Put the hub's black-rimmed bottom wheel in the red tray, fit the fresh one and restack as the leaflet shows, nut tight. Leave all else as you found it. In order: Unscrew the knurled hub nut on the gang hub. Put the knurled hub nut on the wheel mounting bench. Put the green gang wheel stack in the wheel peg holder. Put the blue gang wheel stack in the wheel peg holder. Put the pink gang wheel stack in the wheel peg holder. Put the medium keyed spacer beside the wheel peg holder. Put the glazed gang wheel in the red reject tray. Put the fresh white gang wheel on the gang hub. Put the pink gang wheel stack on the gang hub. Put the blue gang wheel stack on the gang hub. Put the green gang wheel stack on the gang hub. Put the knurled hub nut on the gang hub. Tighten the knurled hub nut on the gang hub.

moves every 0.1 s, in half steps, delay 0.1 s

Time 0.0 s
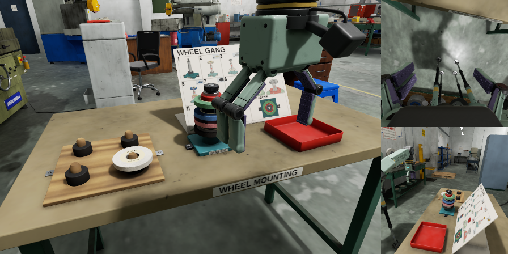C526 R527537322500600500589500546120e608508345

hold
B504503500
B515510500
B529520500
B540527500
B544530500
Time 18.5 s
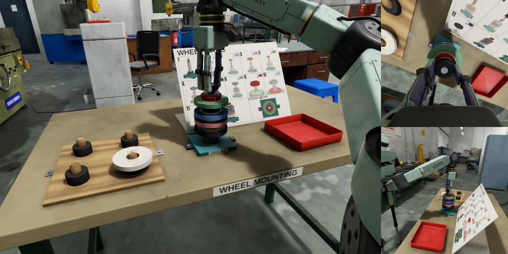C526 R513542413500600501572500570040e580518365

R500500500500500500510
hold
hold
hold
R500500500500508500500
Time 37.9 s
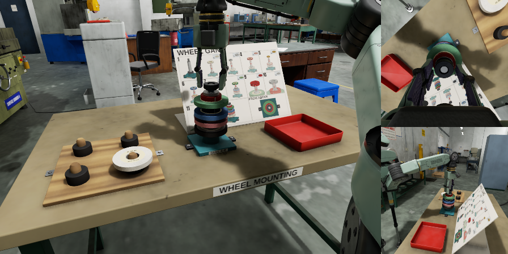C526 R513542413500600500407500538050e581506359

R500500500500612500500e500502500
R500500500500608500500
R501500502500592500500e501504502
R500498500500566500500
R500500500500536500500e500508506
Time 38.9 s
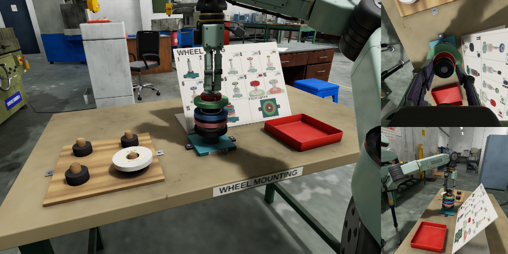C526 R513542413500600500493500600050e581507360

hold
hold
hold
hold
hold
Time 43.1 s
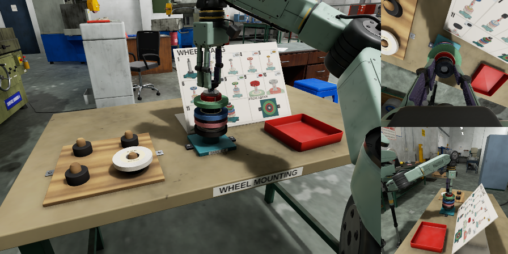C526 R513540413500600500573500568040e579517365

hold
R502498499
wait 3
R499482498
R499466498
R493454494500498500500
R486458486e481468490
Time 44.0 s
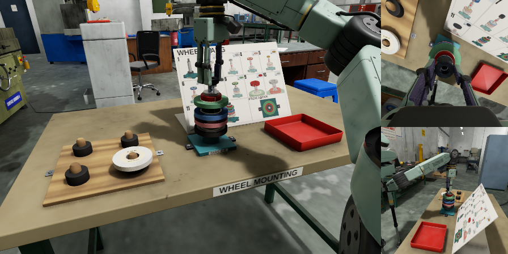C526 R513537413500600500573500569040e578515365

R466472469e483470490
R447488448500498500500
R430500434500496500500
R426508429500496500500
R429524432500496500500
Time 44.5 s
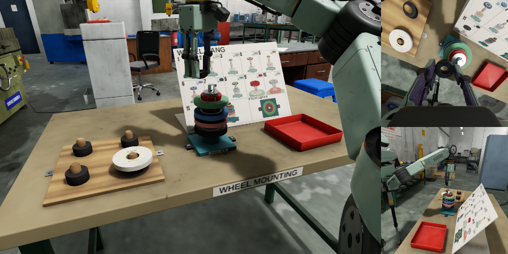C526 R503531404500600501571500570040e573510363

R440546442498496501500
R459574463
R476596479
R493606492
R499612498
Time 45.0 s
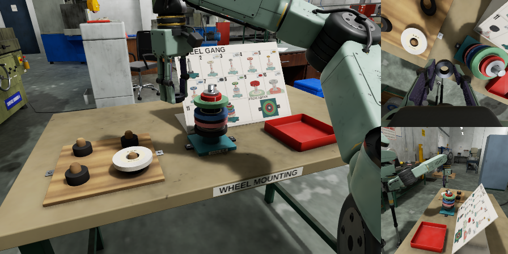C526 R489545391500600500570499572040e570515367

R500606500
R500600500
R500588500e514536507
R500574500
R500560500
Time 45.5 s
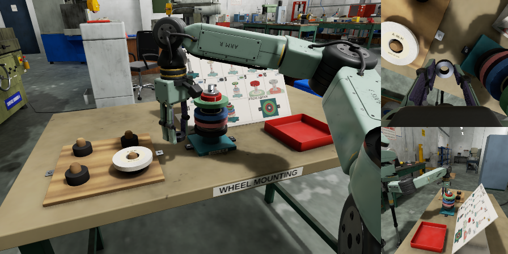C526 R489572391500600500570500572040e575528370

R500544500
R500524500
hold
hold
hold
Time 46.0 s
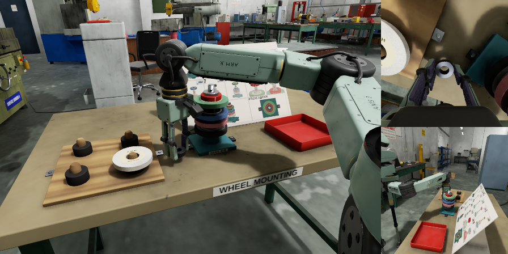C526 R489581391500600500570500572040e577532371

hold
R500508500
R500516500
R498522501
R498520501
hold
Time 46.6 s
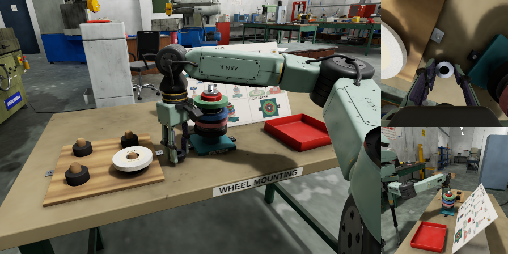C526 R489585391500600500570500572040e577534371

hold
hold
R500500500500500500513
hold
hold
hold
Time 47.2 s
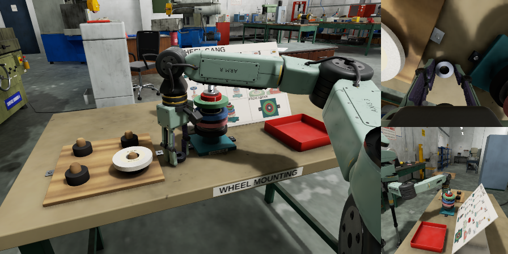C526 R489586391500600500570500572046e577534371

hold
hold
R500482500
R500460500500500500540
R500428500500500500540
R500408500500500500540
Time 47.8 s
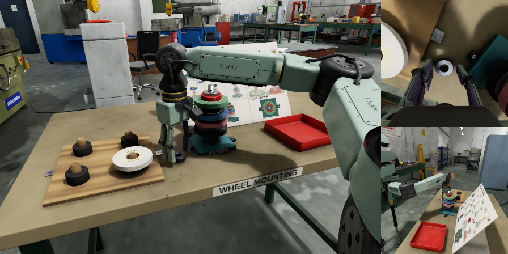C526 R489582391500600500570500572054e576533371

R500392500500500500540
R500388500500500500540
R500388500499500498536
R503388503
R514396514500508500500
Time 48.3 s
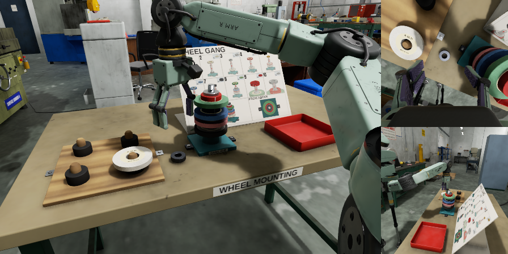C526 R489556391500600500570500572094e573520368

R530412527500518500500
R548436543500528500500
R559462554502534499500
R564484562502540499500
R566496562499540498500
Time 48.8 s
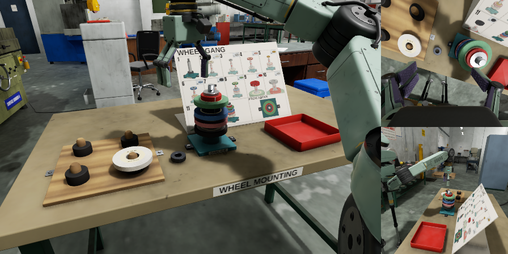C526 R498536399499600500581500559112e573511364

R559508556499536498500
R553520550502532499500e527502493
R538546534502524499500
R524568521500514500500
R507574508500504500500
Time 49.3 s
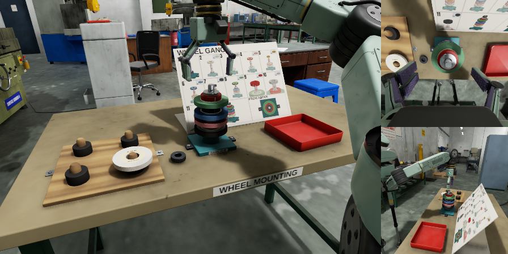C526 R512539412500600500595500532112e580512363

R503566503
R500550500
R500538500
R500520500
hold
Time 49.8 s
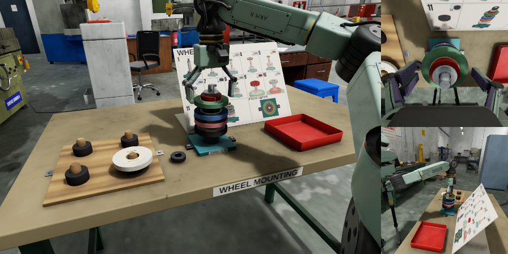C526 R513554413500600500595500530112e584519364

hold
hold
hold
R500500500500500500478
hold
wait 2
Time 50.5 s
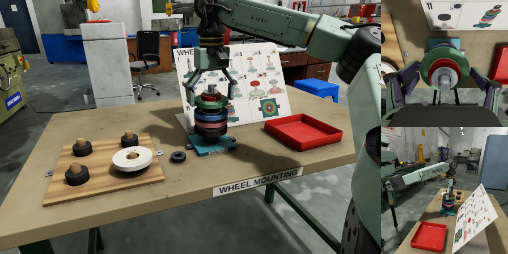C526 R513555413500600500595500530106e585520364

hold
hold
hold
hold
hold
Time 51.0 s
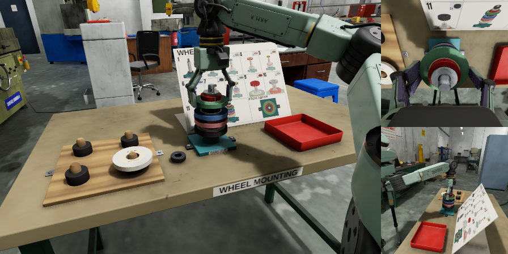C526 R513555413500600500595500530099e585520364

hold
R498482501
R498462501
R499434498
R497418499
R487420499
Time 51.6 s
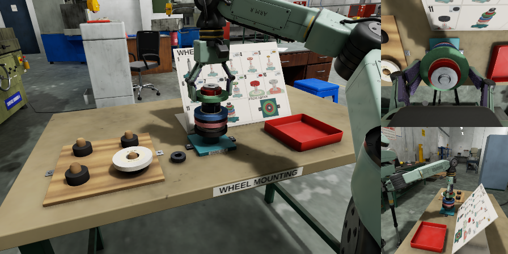C526 R513549413500600500595500530099e583517364

R471430499
R443454497
R418478495
R400502493
R396516493
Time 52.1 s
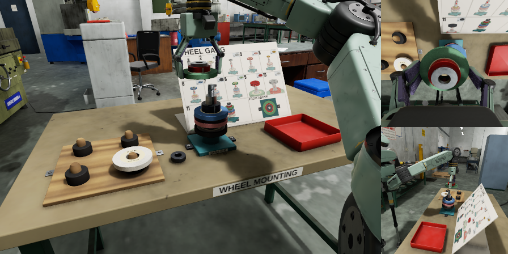C526 R502535413500600500595500530099e569510364

R398530494
R401542495
R405552495
R410558496
R412562495
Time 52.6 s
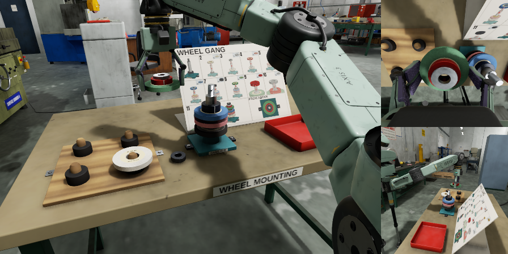C526 R477544411501600500595500530099e549514368

R413564494
R416562495
R422564495
R443564497
R467562498
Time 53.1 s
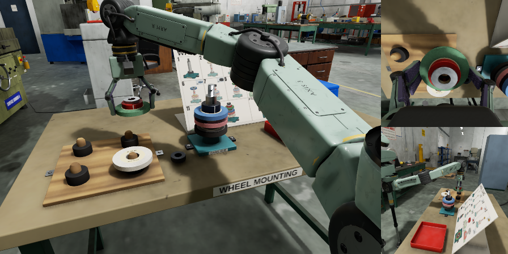C526 R455560410501600500595500530099e531522369

R486554502
R496540500
R500522500
R502504499
hold
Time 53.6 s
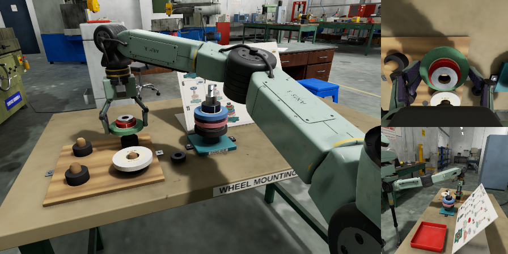C526 R450573410500600500595500530099e529528370

hold
hold
R502506499500502500500
R504514498
R504522498
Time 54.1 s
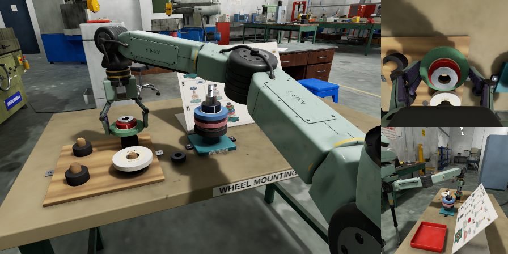C526 R450574410500600500596500529099e530528370

R504524498
R502522499
R500518500
R500508500
hold
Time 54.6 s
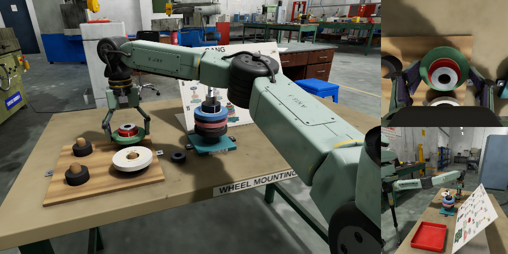C526 R450580410500600500596500529099e531531372

hold
hold
R500500500500500500513
hold
hold
hold
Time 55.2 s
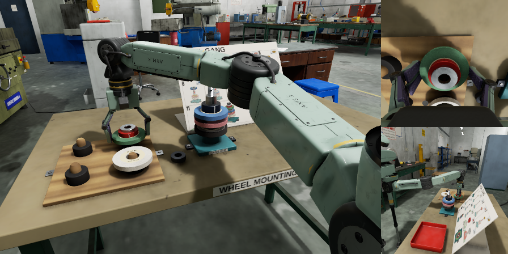C526 R451580410500600500596500529103e531532372

hold
hold
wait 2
R500482500
R502458499
R504428498
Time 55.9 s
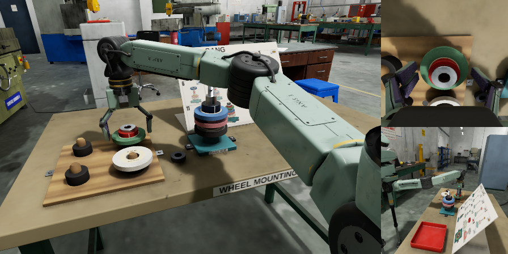C526 R451578410500600500596500529112e531531372

R513408501
R538406502
R564412504
R582424505
R587428506
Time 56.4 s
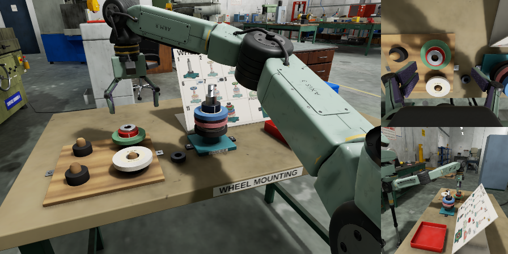C526 R460557411500600501596500529112e535521369

R593428505
R592432504
R595440505
R600446507e573468483
R604460507
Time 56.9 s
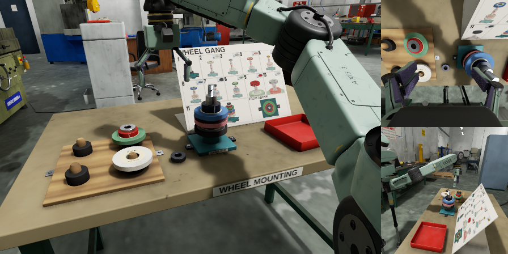C526 R483540411500600501596500529112e554513368

R611472507
R606490506
R595506507
R569534504
R542560502
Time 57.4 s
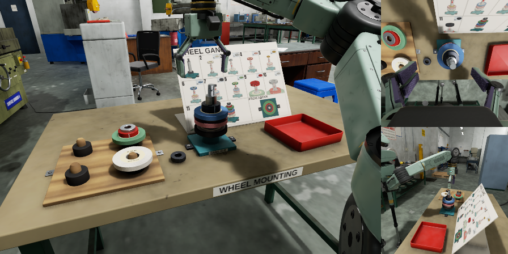C526 R510536413500600501596500529112e575510363

R516586502
R504596500
R500590500
R500570500
R500552500
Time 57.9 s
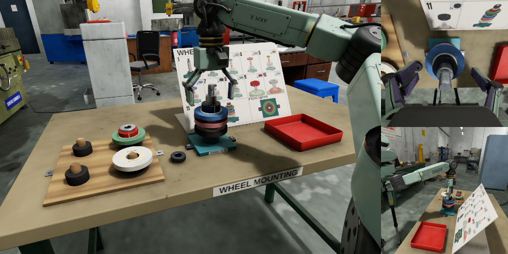C526 R513557413500600500596500529112e585520364

R500538500
R500520500
R500506500
hold
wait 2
R500500500500500500478
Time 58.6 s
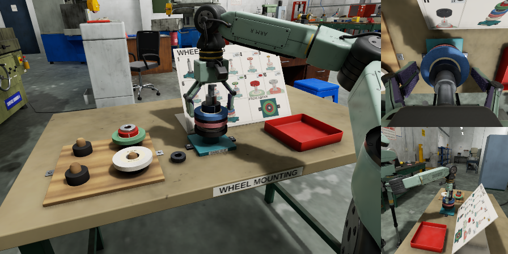C526 R513564413500600500596500529112e587524365

hold
hold
hold
hold
hold
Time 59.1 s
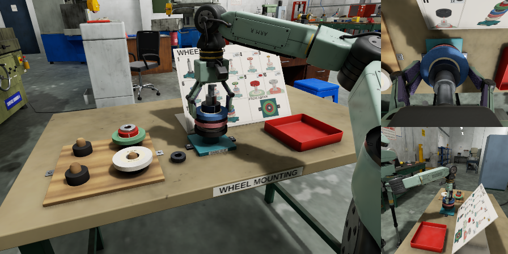C526 R513564413500600500596500529099e587524365

hold
hold
hold
hold
R499482498
R499460498
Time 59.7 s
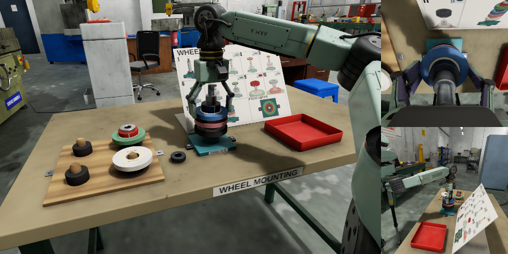C526 R513564413500600500596500529099e587524365

R500430500
R498408501
R497402499
R495402498
R483418490
